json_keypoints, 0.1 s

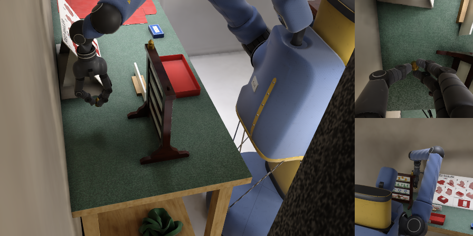R 799 23 133, -8 0 -100, -100 -4 8, 4, tips 0 -16 176, 15 14 178, -15 8 178. Base. Camera 830 1099 1010, -22 -71 -67, -97 24 6
{"arm": {"points": [808.8, 23.3, 253.0, 810.8, 23.9, 132.4, 786.6, 22.9, 134.4], "thumb": [0.0, -15.9, 176.0], "index": [15.2, 14.0, 178.2], "middle": [-15.2, 7.7, 177.5]}, "base": [0.0, 0.0, 0.000]}

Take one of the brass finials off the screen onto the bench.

{"arm": {"points": [823.6, 7.6, 210.3, 823.9, 7.6, 89.9, 804.0, 6.9, 91.5], "thumb": [0.0, -13.7, 175.0], "index": [15.2, 9.4, 176.4], "middle": [-15.2, 8.6, 177.8]}}
